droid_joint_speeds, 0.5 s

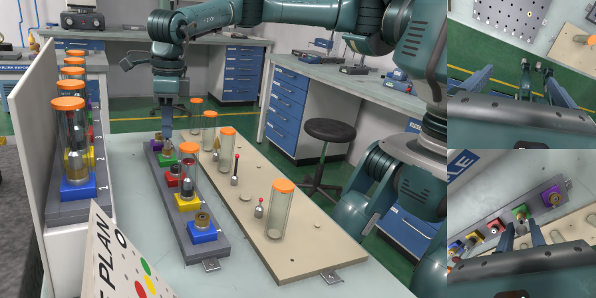R joints 89 43 -98 73 -88 82 -125, 556 -298 954, 0 0 -100, -43 -90 0, 30. L joints -25 131 41 116 126 -81 46, 371 250 1159, 0 0 -100, 0 -100 0, 110. Torso joints 439. Base. Camera 794 304 1213, -49 -76 -42, -86 51 8

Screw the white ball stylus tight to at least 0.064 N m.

[-0.02, 0.00, 0.03, 0.00, -0.03, 0.02, -1.14, 0.84, 0.00, 0.00, 0.00, 0.00, 0.00, 0.00, 0.00, 0.00, 0.000, 0.000, 0.000, 0.000]
